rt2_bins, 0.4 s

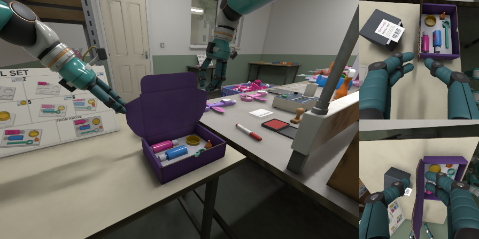R 658 -306 212, 11 21 -97, -97 -18 -15, 26, tips 0 -25 146, 12 18 147, -12 18 147. L 611 -5 182, 11 -61 -79, -98 -18 -1, 18, tips 0 18 146, 12 -17 146, -12 -17 146. Base. Head -20 25. Camera 195 -31 322, 85 -31 -42, -34 -94 0

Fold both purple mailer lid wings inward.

0 129 129 125 128 128 128 233 128 136 125 128 122 126 128 122 126 128 125 124 128 128 128 218 128 128 128 128 128 128 128 128 128 128 128 128 128 128
